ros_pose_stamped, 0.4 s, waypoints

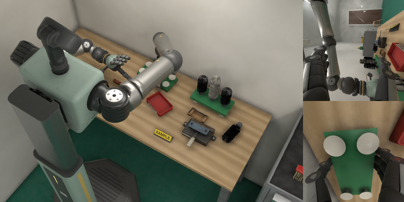R 608 -108 20, -1 0 -100, -100 6 1, 101, tips 0 -61 145, 23 58 146, 0 58 146, -23 58 146. L 424 -20 217, -15 -97 18, 5 -18 -98, 126, tips 0 76 145, 23 -74 147, 0 -74 147, -23 -74 147. Base. Camera -534 -845 1696, 47 34 -81, 55 -83 -3
right_pose: {position: {x: 0.6076, y: -0.1082, z: 0.0200}, orientation: {x: 0.684, y: -0.729, z: -0.001, w: 0.004}}
right_gripper: {position: 0.1008}
right_thumb: {thumb_x: 0.0000, thumb_y: -0.0607, thumb_z: 0.1448}
right_index: {index_x: 0.0230, index_y: 0.0580, index_z: 0.1462}
right_middle: {middle_x: 0.0000, middle_y: 0.0579, middle_z: 0.1463}
right_ring: {ring_x: -0.0230, ring_y: 0.0578, ring_z: 0.1465}
left_pose: {position: {x: 0.4237, y: -0.0204, z: 0.2167}, orientation: {x: -0.074, y: -0.638, z: 0.766, w: 0.032}}
left_gripper: {position: 0.1261}
left_thumb: {thumb_x: 0.0000, thumb_y: 0.0758, thumb_z: 0.1451}
left_index: {index_x: 0.0230, index_y: -0.0743, index_z: 0.1469}
left_middle: {middle_x: 0.0000, middle_y: -0.0743, middle_z: 0.1470}
left_ring: {ring_x: -0.0230, ring_y: -0.0736, ring_z: 0.1469}
base: {forward: 0.0000, left: 0.0000, turn_left: 0.000}

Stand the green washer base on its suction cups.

right_pose: {position: {x: 0.6078, y: -0.1082, z: 0.0201}, orientation: {x: 0.684, y: -0.729, z: -0.001, w: 0.004}}
right_gripper: {position: 0.0827}
right_thumb: {thumb_x: 0.0000, thumb_y: -0.0163, thumb_z: 0.1420}
right_index: {index_x: 0.0230, index_y: 0.0337, index_z: 0.1468}
right_middle: {middle_x: 0.0000, middle_y: 0.0331, middle_z: 0.1469}
right_ring: {ring_x: -0.0230, ring_y: 0.0336, ring_z: 0.1471}
left_thumb: {thumb_x: 0.0000, thumb_y: 0.0752, thumb_z: 0.1457}
left_index: {index_x: 0.0230, index_y: -0.0742, index_z: 0.1470}
left_middle: {middle_x: 0.0000, middle_y: -0.0742, middle_z: 0.1471}
left_ring: {ring_x: -0.0230, ring_y: -0.0745, ring_z: 0.1471}
